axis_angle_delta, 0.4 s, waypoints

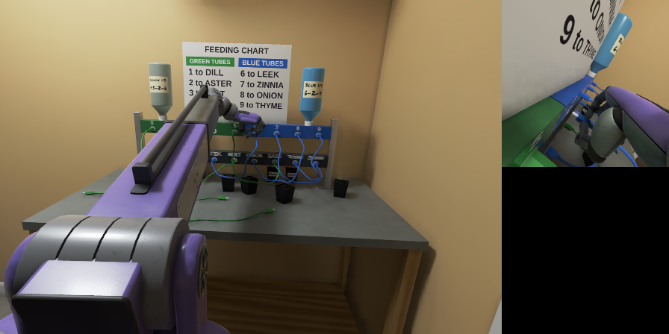R 834 179 223, 36 -18 -91, 43 -84 34, 0, tips 19 37 105, 19 57 103, 7 31 72, -8 29 66, -18 28 63. Base. Camera -114 -226 402, 88 39 -28, 42 -91 3

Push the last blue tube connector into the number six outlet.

position: 0.8 0.4 0.1; rotation: -0.87 0.04 0.49 0.3; thumb: 0.2 2.0 -1.5; index: 0.5 -1.8 -1.4; middle: 0.0 0.0 0.1; ring: -0.1 0.0 -0.1; little: 0.3 0.1 0.0
base: 0.0 0.0 0.0
